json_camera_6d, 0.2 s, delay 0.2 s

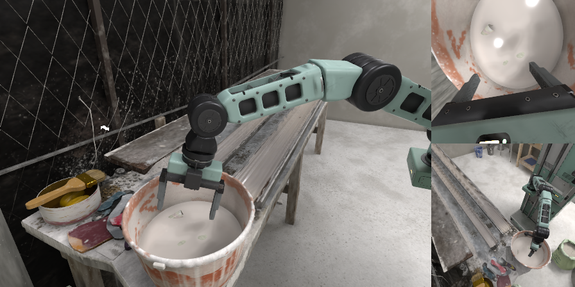R -65 146 630, -21 91 36, 98 20 7, 108. Camera 562, -3 -91 -42
{"arm": {"position": [-0.065, 0.146, 0.630], "rotation": [0.007, -0.365, 0.931, 0.977, 0.199, 0.070], "gripper": 0.108}}

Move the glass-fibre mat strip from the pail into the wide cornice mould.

{"arm": {"position": [-0.066, 0.155, 0.636], "rotation": [-0.086, -0.382, 0.920, 0.974, 0.163, 0.159], "gripper": 0.108}}
